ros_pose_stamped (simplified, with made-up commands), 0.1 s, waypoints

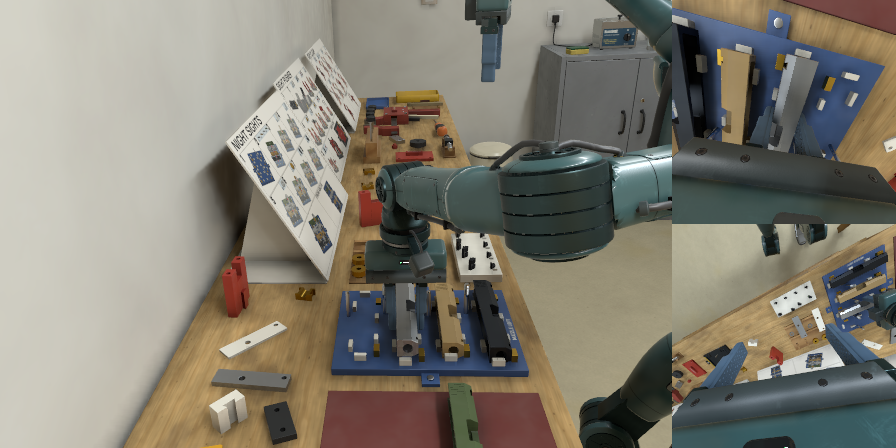R 399 -119 342, 0 0 -100, 0 100 0, 110. L 480 187 30, -1 2 -100, 97 23 0, 29. Base. Camera 323 894 510, 31 -86 -41, -95 -32 -6
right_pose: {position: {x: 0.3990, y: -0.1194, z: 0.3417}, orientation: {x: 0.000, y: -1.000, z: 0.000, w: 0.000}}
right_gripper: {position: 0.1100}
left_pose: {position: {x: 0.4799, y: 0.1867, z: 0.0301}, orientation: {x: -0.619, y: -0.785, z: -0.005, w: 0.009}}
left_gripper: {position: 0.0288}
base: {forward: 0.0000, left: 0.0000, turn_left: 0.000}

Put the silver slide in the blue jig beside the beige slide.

right_pose: {position: {x: 0.3988, y: -0.1193, z: 0.3418}, orientation: {x: 0.000, y: -1.000, z: 0.000, w: 0.000}}
left_pose: {position: {x: 0.4813, y: 0.1864, z: 0.0238}, orientation: {x: -0.619, y: -0.785, z: 0.001, w: 0.002}}
left_gripper: {position: 0.0008}
